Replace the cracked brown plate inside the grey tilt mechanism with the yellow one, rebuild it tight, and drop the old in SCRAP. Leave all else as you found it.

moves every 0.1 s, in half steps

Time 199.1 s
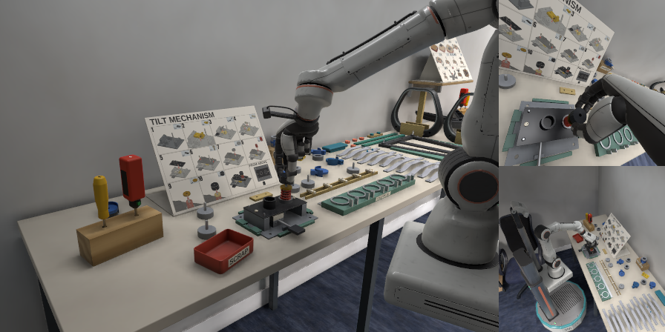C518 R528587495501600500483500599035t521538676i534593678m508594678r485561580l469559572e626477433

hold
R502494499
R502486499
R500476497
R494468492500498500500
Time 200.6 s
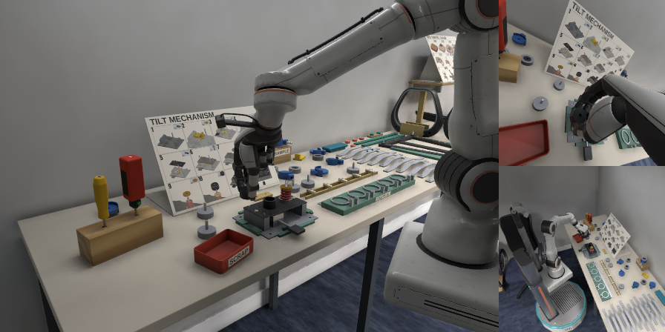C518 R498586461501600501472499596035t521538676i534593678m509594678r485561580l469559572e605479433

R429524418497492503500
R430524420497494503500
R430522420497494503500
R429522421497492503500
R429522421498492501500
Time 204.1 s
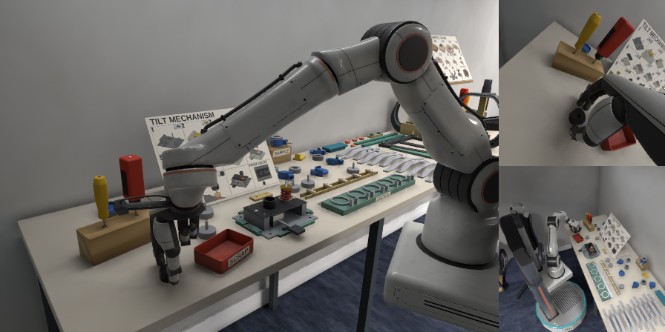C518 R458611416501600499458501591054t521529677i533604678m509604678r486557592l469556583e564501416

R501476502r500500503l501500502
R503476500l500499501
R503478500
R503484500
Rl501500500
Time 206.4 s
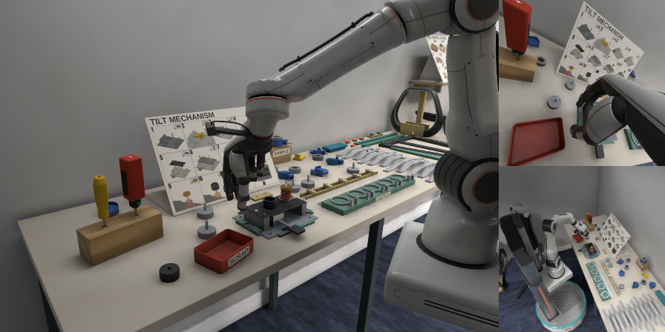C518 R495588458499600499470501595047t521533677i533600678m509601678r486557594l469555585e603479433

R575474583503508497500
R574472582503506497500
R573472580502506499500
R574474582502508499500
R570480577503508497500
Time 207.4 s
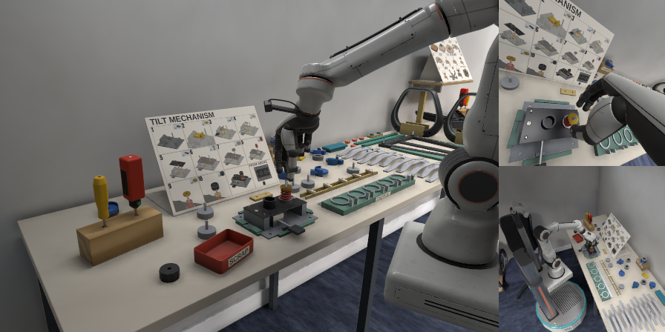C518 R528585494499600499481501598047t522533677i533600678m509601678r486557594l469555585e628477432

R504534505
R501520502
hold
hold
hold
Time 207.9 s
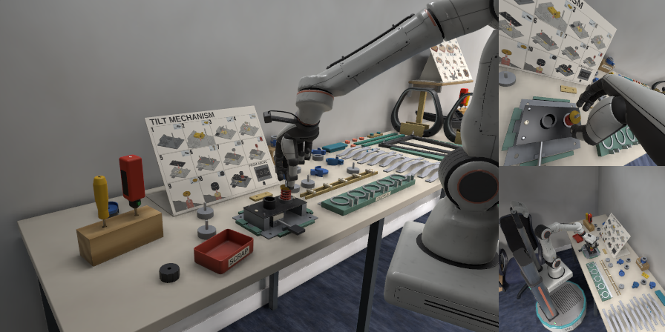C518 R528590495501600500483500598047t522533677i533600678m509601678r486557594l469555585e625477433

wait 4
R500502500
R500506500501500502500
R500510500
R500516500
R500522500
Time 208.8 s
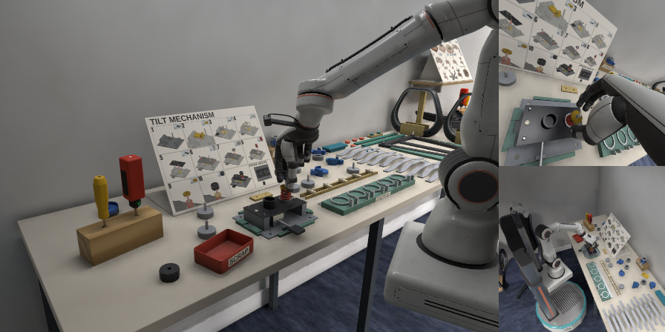C518 R528592495500600500482500598047t522533677i533600678m509601678r486557594l469555585e623477434

R502524499
R502522499
R500520500
R500514500
R501508502
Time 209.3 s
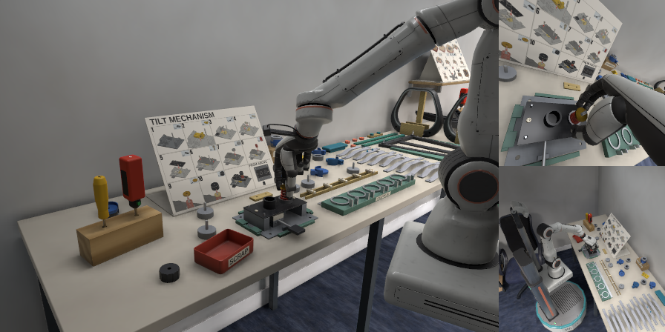C518 R528598494500600500482500598047t522533677i533600678m509601678r486557594l469555585e620477435

hold
hold
Rt500504500i500498501m500496500
Rt500506500i500496501m500494500
Ri500495500m500494499
Rt500505500i500493500m500494500
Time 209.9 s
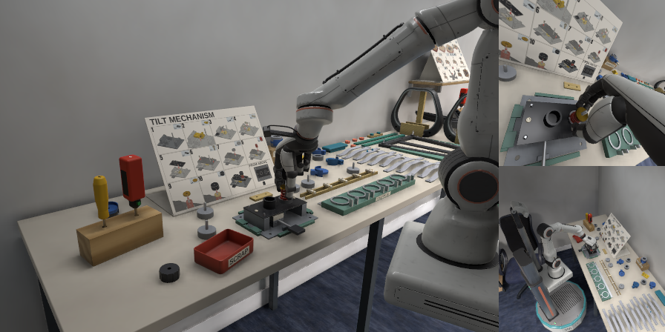C518 R528598495500600500482500598037t522538677i533597679m509596678r486557594l469555585e620477435

Rt500504500i500493500m500494500
Rt500504500i500494500m500495500
Rt500504500i500493500m500494500
Rt499505500i500498500m500494500
Rt500502499i500498499m500499499
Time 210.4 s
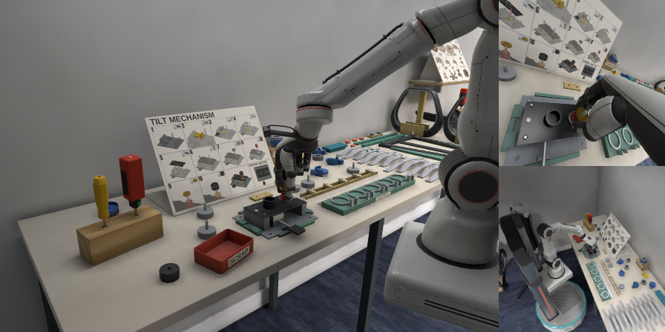C518 R528598495500600500482500598026t522541677i534589679m509588679r486557594l469555585e620477435

R502500499t500506498i500496498m500499498r500500499l501500499
Rt501510497i499494498m500497498r500500496l501501496
Rt501509498i499495499
Rr500500496l501501496
R501496502r500500496l501501496
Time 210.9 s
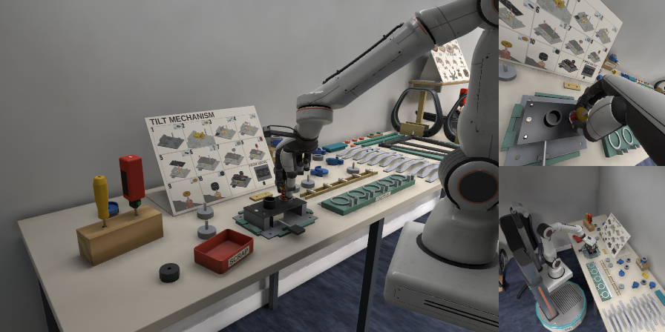C518 R528598494500600500482500598025t521543676i534589678m509588678r486557590l470556581e620477435

R501494502r500500496
R500490500i499494498r500501496l500501497
R502486499t501509498r500501496l500501497
R502486499m499496498r500501496l500501497
R500486500r499501496l500501497
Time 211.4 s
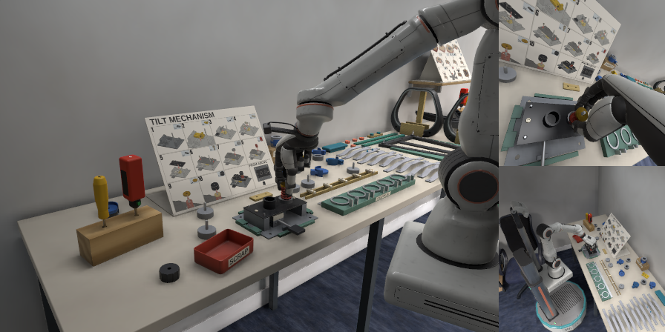C518 R528596494500600501483499598024t521543677i534588678m509588678r486558583l470558575e621477434

R500488500t502511497l500501497
Ri499494498m500496499r499502498
Rr500502498
R501498502i499493498
Rr500502499
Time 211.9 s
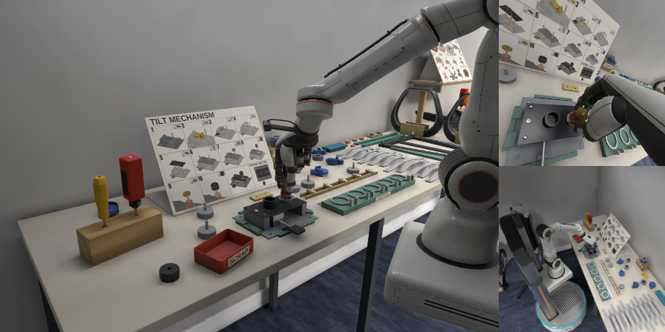C518 R528594495500600500482500598024t522543676i534589678m508587678r486560580l469559572e622477434

hold
hold
R500492500
R500486500
R503474500
R503462500
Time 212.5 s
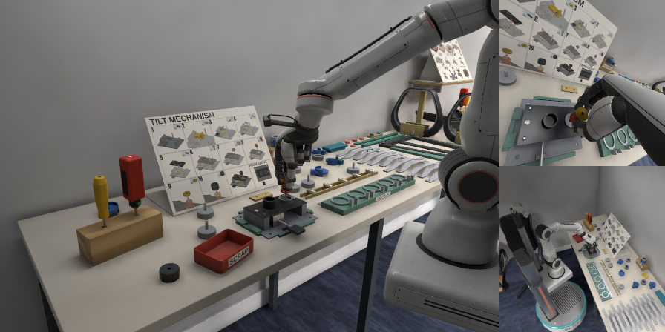C518 R528591495500600501483499598024t522543676i534589678m508587678r486561579l469559572e624477433

R500452500
R499450498
R492454496
R482462491500498500500
R461480480500496500500
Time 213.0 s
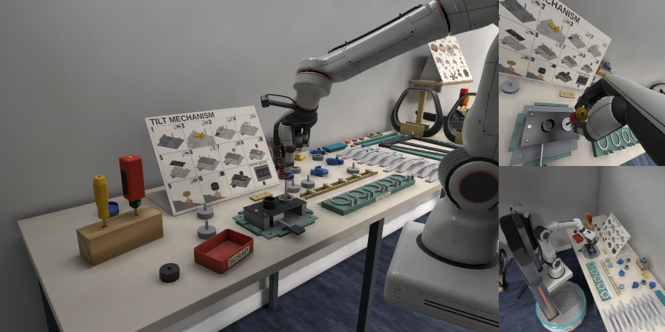C518 R525579493500600501482499598024t522543676i534589678m508587678r486561579l469559572e628477432

R439496469502494499500
R418512459500492497500
R404522451499490498500
R400528450498490501500
R399528448500490503500
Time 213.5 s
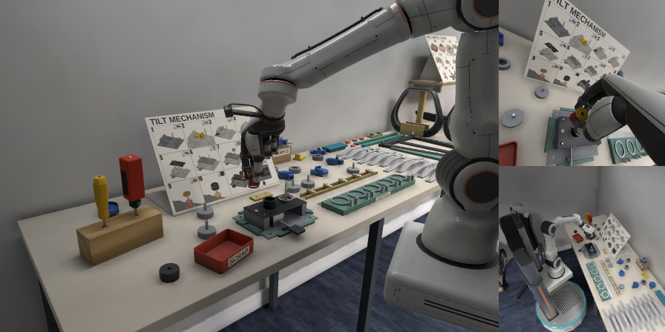C518 R501584481501600501474499597024t522543676i534589678m508587678r486561579l469559572e609478436

R399528448500490503500
R399526448498490501500
R400526450498490501500
R401526451500490503500
R403528453500490503500
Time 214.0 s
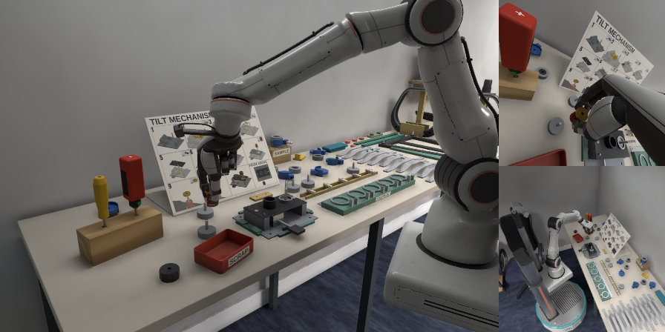C518 R473592467502600502466499594024t522543676i534589678m508587678r486561579l469559572e585485435

R405530453500490503500
R422540460500490503500
R442550470498492504500
R466554484498494504500
R485552494500494503500
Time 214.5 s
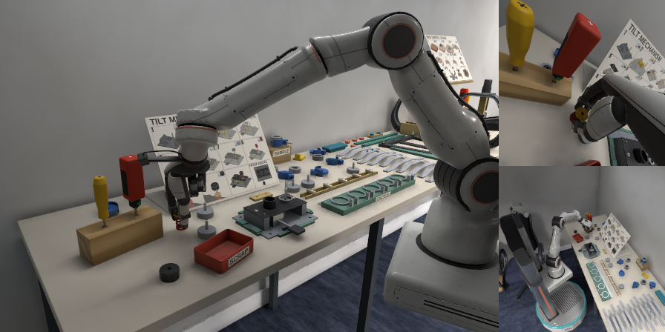C518 R456605458503600502459499591024t522543676i534589678m508587678r486561579l469559572e567496432

R497542500
R501526502
R503512503
R503504503500500503500
hold
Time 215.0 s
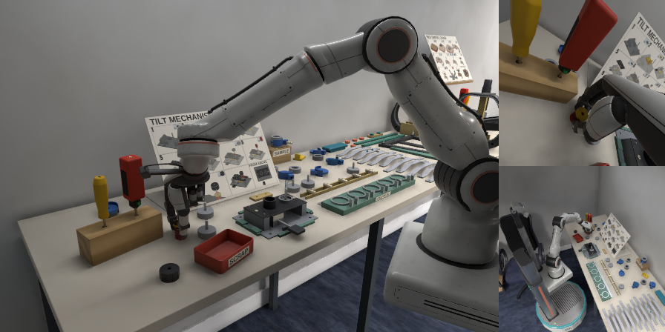C518 R456610458501600502458499591024t522543676i534588678m508587678r486561579l469559572e565498432

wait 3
R503502500
hold
hold
Rt501505499i499496499m500498499
R504500502t500499500i500499500m500499500
Ri500501500m500501500
Rt500499500i500502500m500502500
Rt500498500i500503500m500503500
Rt500497500i500503500m500503500
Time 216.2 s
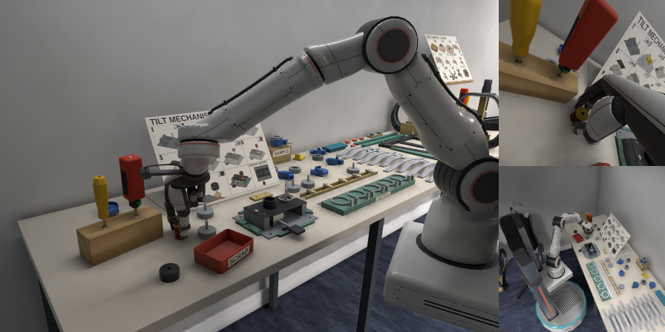C518 R456610458501600502458499591029t521540676i534591678m508590678r486561579l469559572e565498432

R501496502t500492500i500509500m500510500r500497504l500498504
Ri500509500m500510500r500498504
Rr500497509l501497508
R503496500t500498500r500499506
R503492500l501500505
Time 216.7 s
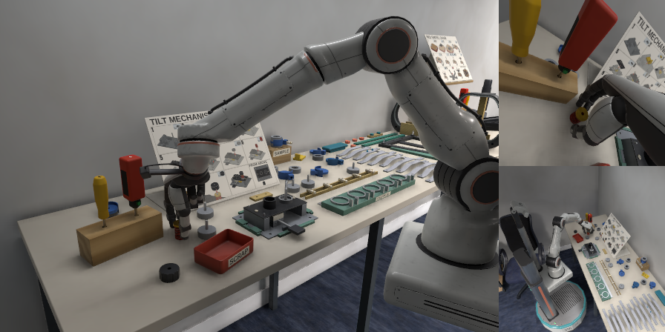C518 R456610458501600502458499591046t521533676i534601678m509600678r486558588l469556581e565498432

R503490500r500500503l501500502
R503482500r500500503l500500503
R503474500r500500503
R501470502r500500503l500500502
R501472502r500499502
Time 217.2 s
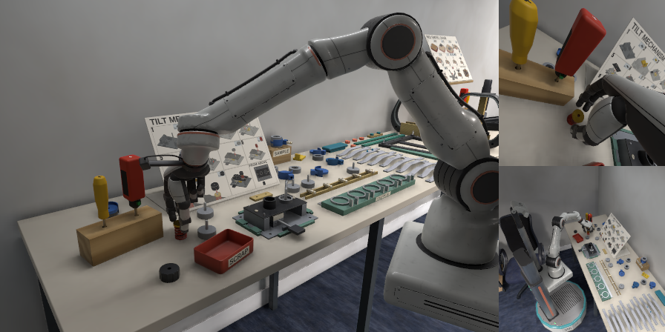C518 R456605458501600502458499591047t521533676i534601678m509600678r486558593l469556584e567497432

R501476502
R503482500
hold
R503496500
hold
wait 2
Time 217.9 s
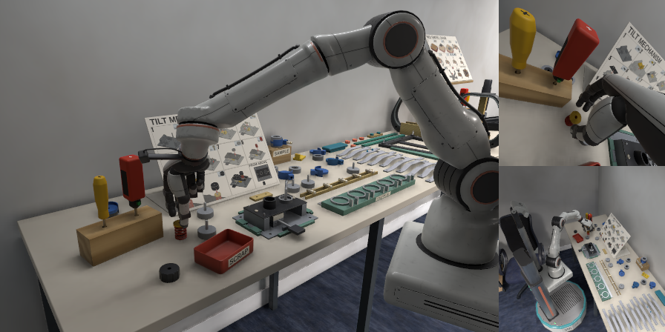C518 R456602458501600502458499591047t521533676i534601678m509600678r486557593l469556584e568496432

R503486500501498502500t500494500i499505500m500506500
R503472500503496503500t500493500i499506500m500507500
R504448499503494507500i500505500
R504428499506492511500
R499410498507490512500
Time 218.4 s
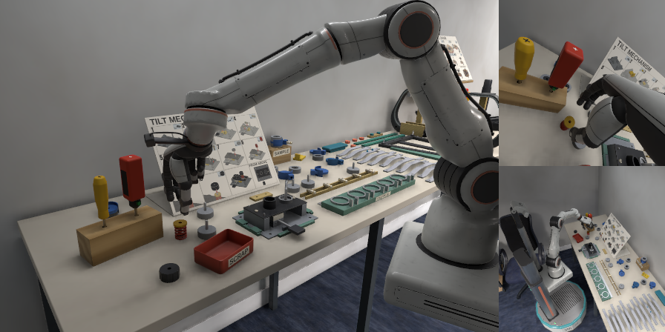C518 R456589458495600506453493588060t521526676i534607678m509607678r486557593l469556584e574491432

R492402496507490515500
R482400497507488512500
R471400495508488509500
R458402496506488508500
R452402495505488506500
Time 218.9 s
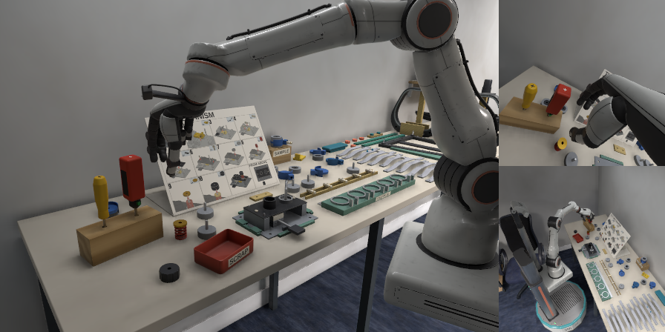C518 R447563457485598511445482582060t521526676i534607678m509607678r486557593l469556584e581487432

R449402495503488503500
R449404495500488500500
R449404497497486497500
R452414498496486495500
R458442498497488493500
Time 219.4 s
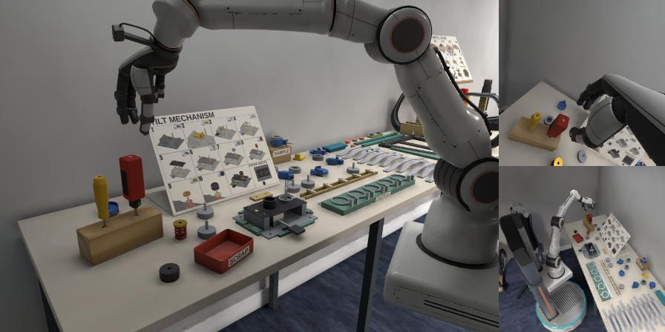C518 R433539456487599508435485575060t521526676i534607678m509607678r486557593l469556584e570494432

R469478500495488491500
R478522502494488489500
R488552502491488489500
R494568502492490491500
R500562503494492492500
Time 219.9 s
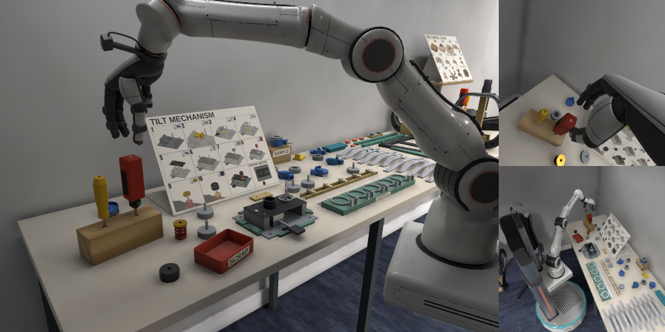C518 R429549455498600501427498568060t521526676i534607678m509607678r486557593l469556584e560502434

R503542503496496495500
R503522500499498498500
R503508500
hold
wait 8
R506496501
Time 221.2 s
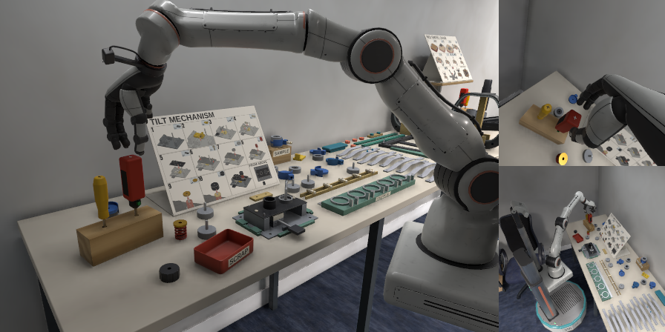C518 R429554455500600500426499567060t521526676i534607678m509607678r486557593l469556584e560503435

hold
hold
hold
R501502502499500498500
R501506504
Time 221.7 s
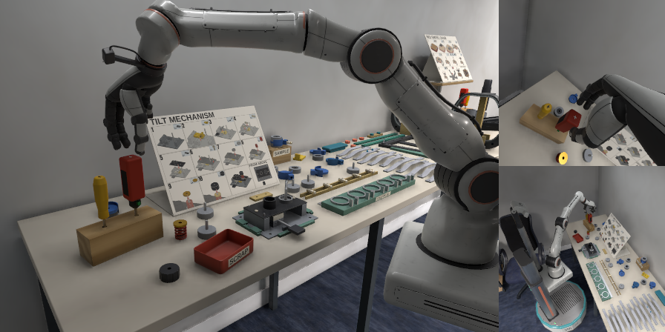C518 R429554456500600500426500567060t521526676i534607678m509607678r486557593l469556584e560503435

R501518504
R503528503502500499500
R503542503
R503550503
R504550502
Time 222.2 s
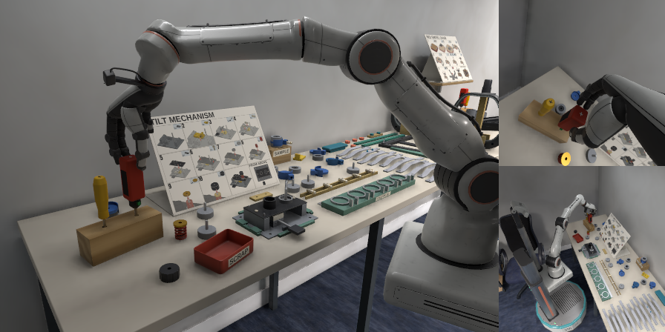C518 R429565456501600500426501567060t521526676i534607678m509607678r486557593l469556584e559503435

R503544500
R503530500
R503518500
hold
hold
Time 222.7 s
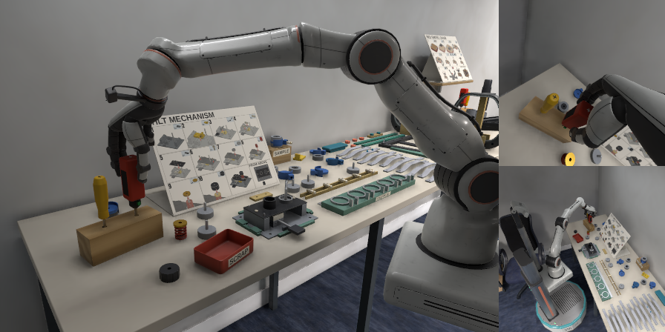C518 R429571456501600500426500567060t521526676i534607678m509607678r486557593l469556584e559503435

hold
R504498502t501506500i500494500m500495500
hold
Rt500506500i500494500m500495500
Rt500504500i500494500m500495500
Rt500503500i500494500m500495500
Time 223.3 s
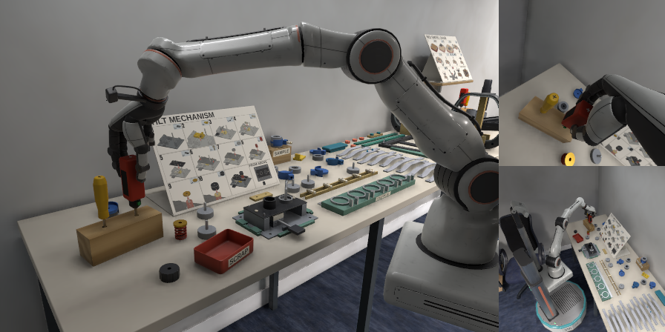C518 R429572456501600500426500567046t521533676i534599678m508601678r486557593l469556584e559503435

Rt500503500i500494500m500495500
Rt500503500i500494500m500495500
Rt500499500i500499500m500495500
Rm500495500
R503498500t500508499i499494499m500498499
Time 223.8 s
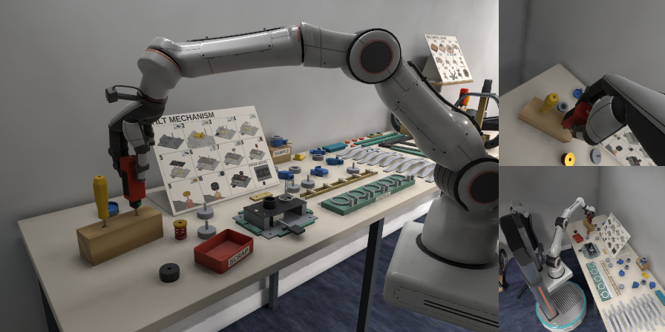C518 R429571456501600501426500567041t521532677i534595679m508594678r486557593l469556584e559503435

Rt502524495i498487497m500493497r500501497l501500497
Rt503537489i497481494m500487494r500500496l501501496
R503496500t504539487i497480493m500484493r500500496
R503494500t504539487i497478493m499482493r500500496l501501496
R503488500r500500496
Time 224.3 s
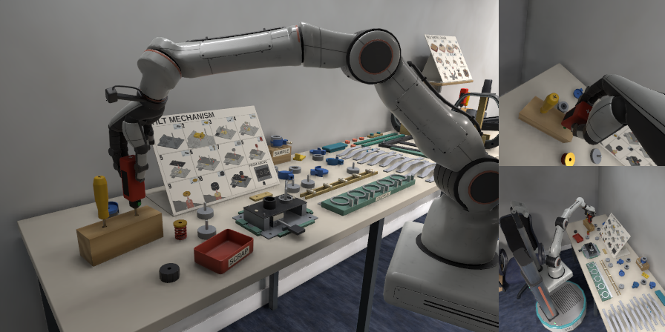C518 R429572456501600501426500567036t521536676i534593678m509593677r486557589l470557580e559503435

R503482500r500501496l501501497
R501474502r500501496l500501497
R501464502
R504452502r499501496l500501497
R504444502
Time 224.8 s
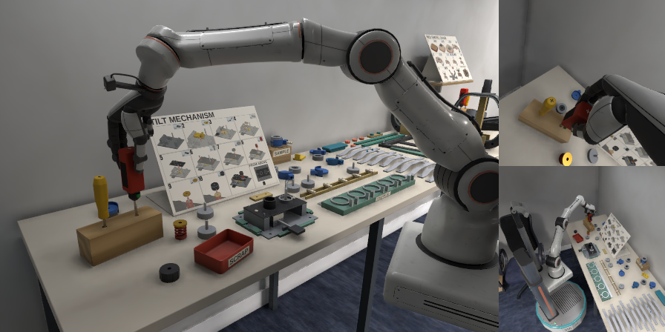C518 R429565456501600501426500567036t521536676i534593678m508593677r486558583l470558575e559503435

R503442500r499501497l500501497
R503448500
R503460500r500502498
R504470502
R504482502
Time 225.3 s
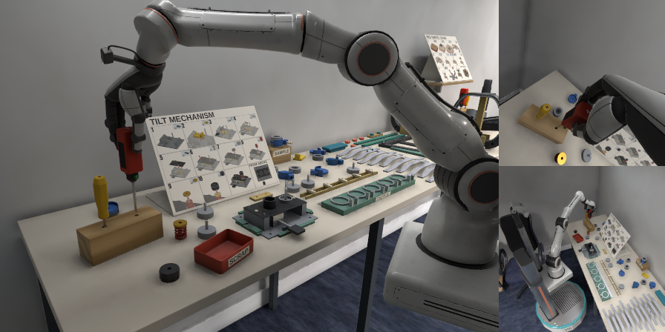C518 R429553456501600500426501567036t521536676i534593678m508593677r486560580l469559572e558504435

hold
hold
R503496500
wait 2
R517496505
R533496509500504500500
